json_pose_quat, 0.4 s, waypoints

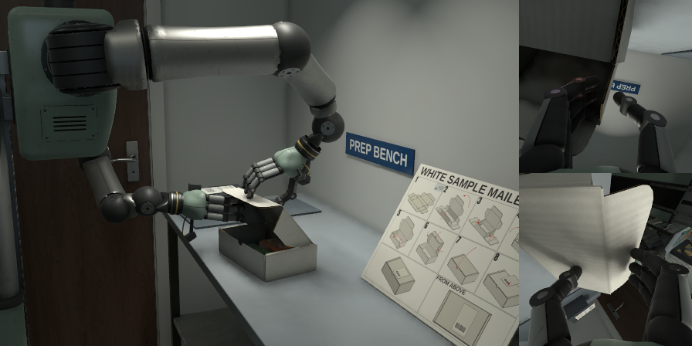R 495 -1 1054, -56 35 -75, -82 -11 56, 71, tips 0 -46 145, 23 44 146, 0 43 147, -23 44 147. L 470 114 1001, 98 -14 -13, 13 99 -9, 22, tips 0 21 145, 23 -19 147, 0 -19 147, -23 -20 146. Base. Camera -32 -1188 1391, 39 90 -21, 92 -40 0
{"right": {"position": [0.495, -0.001, 1.054], "rotation": [0.082, 0.660, -0.663, -0.343], "gripper": 0.071, "thumb": [0.000, -0.046, 0.145], "index": [0.023, 0.044, 0.146], "middle": [0.000, 0.043, 0.147], "ring": [-0.023, 0.044, 0.147]}, "left": {"position": [0.470, 0.114, 1.001], "rotation": [0.654, 0.019, 0.752, -0.078], "gripper": 0.022, "thumb": [0.000, 0.021, 0.145], "index": [0.023, -0.019, 0.147], "middle": [0.000, -0.019, 0.147], "ring": [-0.023, -0.020, 0.146]}, "base": [0.000, 0.000, 0.000]}

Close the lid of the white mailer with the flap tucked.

{"right": {"position": [0.494, -0.001, 1.053], "rotation": [0.087, 0.659, -0.662, -0.347], "middle": [0.000, 0.044, 0.147]}, "left": {"position": [0.457, 0.113, 1.004], "gripper": 0.027, "thumb": [0.000, 0.023, 0.145], "index": [0.023, -0.021, 0.147], "middle": [0.000, -0.021, 0.147], "ring": [-0.023, -0.022, 0.146]}}
